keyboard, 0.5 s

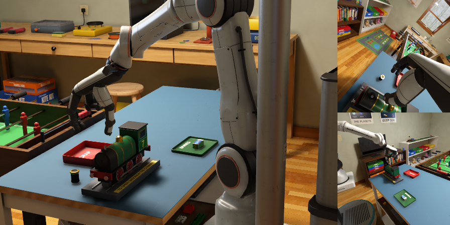R -240 519 1525, -1 100 1, -90 -1 43, 78, tips 21 17 176, 34 116 178, 9 116 177, -14 57 94, -30 55 85. Base. Camera 1482, -1 30 95, 100 3 0

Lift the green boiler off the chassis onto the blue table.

> d49 f15 s17
